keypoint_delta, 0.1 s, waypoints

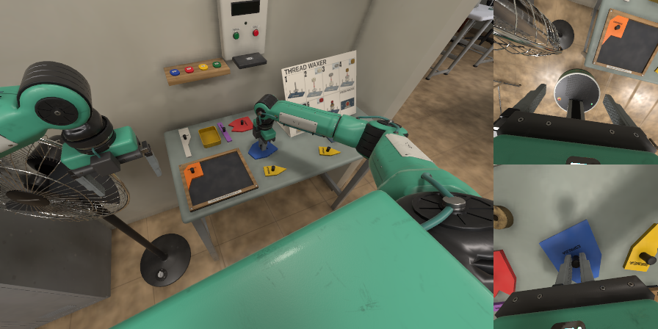R 70 637 601, -1 100 1, 43 1 -90, 15. L -260 363 241, 0 100 0, 90 0 44, 110. Camera 660, 0 79 62, 100 0 0

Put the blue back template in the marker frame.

R499463498506500488494500513 L500500500500500500500500500
